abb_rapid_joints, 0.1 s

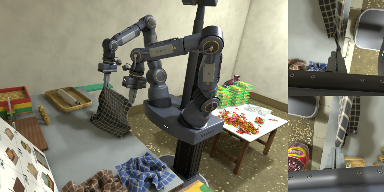R joints 11 3 12 111 -21 61 -97, 393 -262 976, 13 4 -99, 95 29 13, 2. L joints -20 26 26 102 -34 67 -30, 393 12 978, 14 0 -99, -99 -1 -14, 2. Torso joints 445. Base. Camera 904 759 1390, -57 -72 -39, -80 59 7
T_ROB_R: MoveAbsJ [10.5,2.8,11.9,110.8,-21.3,60.8,-97.5], vmax, fine, tool0;
T_ROB_R: g_MoveTo 1.7;
T_ROB_L: MoveAbsJ [-19.5,25.7,25.6,102.1,-33.5,67.0,-30.4], vmax, fine, tool0;
T_ROB_L: g_MoveTo 1.7;
Set_torso [445.1];
Set_base [0.0,0.0,0.0];

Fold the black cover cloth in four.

T_ROB_R: MoveAbsJ [9.6,-1.4,12.5,109.2,-19.8,65.3,-93.6], vmax, fine, tool0;
T_ROB_R: g_MoveTo 0.5;
T_ROB_L: MoveAbsJ [-21.0,22.4,26.8,100.5,-32.0,71.5,-30.7], vmax, fine, tool0;
T_ROB_L: g_MoveTo 0.0;
Set_base [0.1,-0.1,0.0];
